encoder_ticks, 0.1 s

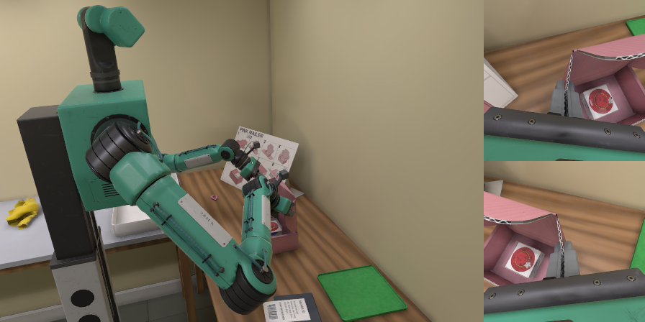R joints 39 33 -68 115 15 -64 48, 568 -38 168, 65 34 -68, 47 -88 2, 2. L joints 11 35 -26 119 30 -62 10, 571 190 172, 64 -34 -68, -49 -87 -2, 2. Torso joints 776. Base. Camera 145 -1055 807, 23 90 -37, 96 -27 -5
2497,2423,1272,3360,2214,1315,2595,2,2168,2448,1754,3403,2385,1338,2159,2,776,0,0,2048

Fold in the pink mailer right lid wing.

2441,2351,1280,3359,2044,1194,2709,0,2106,2362,1767,3437,2178,1319,2280,0,776,0,0,2048
